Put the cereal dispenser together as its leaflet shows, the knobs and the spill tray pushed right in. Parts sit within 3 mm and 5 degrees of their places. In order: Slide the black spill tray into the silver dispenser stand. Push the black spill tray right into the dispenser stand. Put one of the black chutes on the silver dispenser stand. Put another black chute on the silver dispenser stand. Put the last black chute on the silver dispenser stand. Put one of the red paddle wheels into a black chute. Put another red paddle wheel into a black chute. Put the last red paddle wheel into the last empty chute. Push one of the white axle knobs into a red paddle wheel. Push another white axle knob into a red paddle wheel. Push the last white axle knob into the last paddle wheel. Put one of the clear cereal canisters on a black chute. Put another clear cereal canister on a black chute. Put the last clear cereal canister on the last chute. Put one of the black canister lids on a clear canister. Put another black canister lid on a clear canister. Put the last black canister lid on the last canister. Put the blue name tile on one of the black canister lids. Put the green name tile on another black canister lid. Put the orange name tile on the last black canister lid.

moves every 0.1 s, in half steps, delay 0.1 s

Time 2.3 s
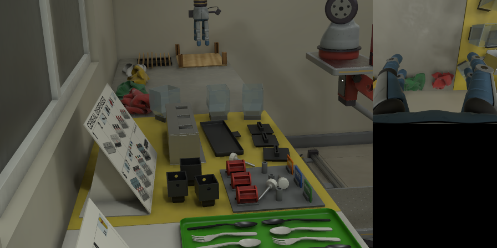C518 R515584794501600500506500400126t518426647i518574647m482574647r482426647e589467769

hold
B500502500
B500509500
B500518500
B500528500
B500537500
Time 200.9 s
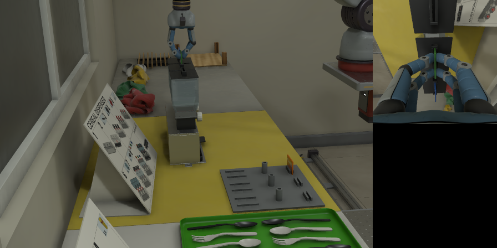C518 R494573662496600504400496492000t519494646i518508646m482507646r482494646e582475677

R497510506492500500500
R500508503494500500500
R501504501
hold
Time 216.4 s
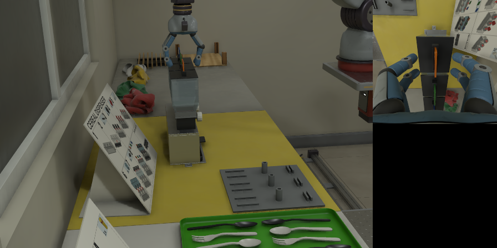C518 R495574636498600500401498490070t519458647i518543647m482543647r482457646e581480665

R507412487500502500500
R515410470
R524418457500504497500
R528432450501504496500
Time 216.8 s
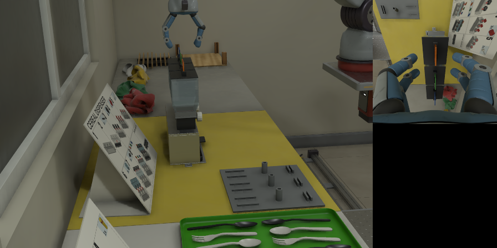C518 R497557633498600499400498491070t519457647i518543647m482543647r482457646e585476665

R524448454501504496500
R518464464501504499500
R509480481
R505490491
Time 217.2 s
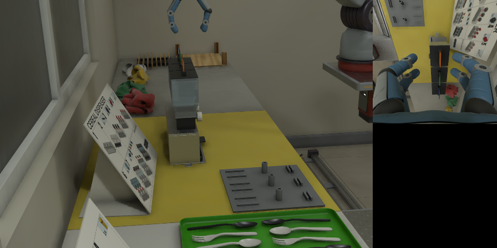C518 R501545624500600500400500493070t519457647i518543647m482543647r482457646e588475661

hold
hold
hold
hold
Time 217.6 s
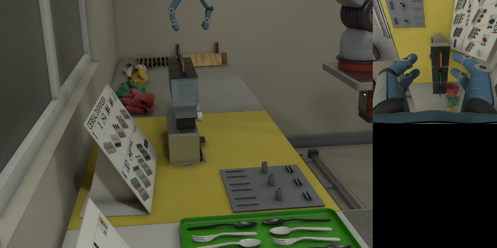C518 R502544623500600500400500494070t519457647i518543647m482543647r482457646e588474661

hold
hold
hold
hold
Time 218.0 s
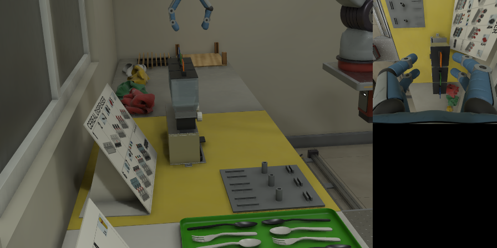C518 R502544623500600500400500494070t519457647i518543647m482543647r482457646e588474661

hold
hold
hold
hold
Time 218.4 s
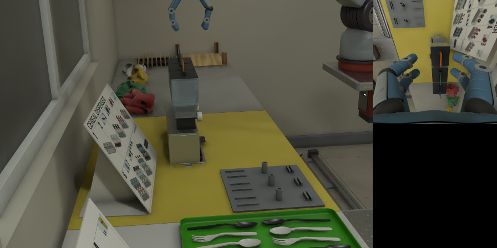C518 R502544623500600500400500494070t519457647i518543647m482543647r482457646e588474661

done
